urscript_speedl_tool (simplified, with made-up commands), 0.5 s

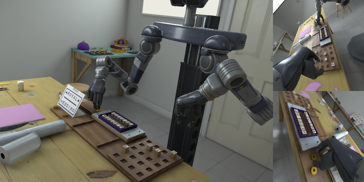R -151 473 1129, 0 100 0, -14 0 -99, 32, tips 15 23 125, 24 70 125, 7 70 125, -10 40 66, -22 39 59. L 208 345 738, 0 100 0, 87 0 -50, 13, tips 15 -27 124, 15 -67 126, 7 -44 74, -10 -40 66, -21 -39 59. Base. Camera 530, 3 32 95, 99 -10 0

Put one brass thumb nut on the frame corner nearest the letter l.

right: speedl(in_tool([-0.001, 0.002, 0.033, 0.00, 0.00, 0.00]), a=5)
right: rq_move(170)
right: set_thumb([0.000, 0.000, 0.000])
right: set_index([0.000, 0.000, 0.000])
right: set_middle([0.000, 0.000, 0.000])
right: set_ring([0.000, 0.000, 0.000])
right: set_little([0.000, 0.000, 0.000])
left: speedl(in_tool([0.000, 0.000, 0.000, 0.00, 0.00, 0.00]), a=5)
left: rq_move(219)
left: set_thumb([0.000, 0.000, 0.000])
left: set_index([0.000, 0.000, 0.000])
left: set_middle([0.000, 0.000, 0.000])
left: set_ring([0.000, 0.000, 0.000])
left: set_little([0.000, 0.000, 0.000])
set_base([0.000, 0.000, 0.000])
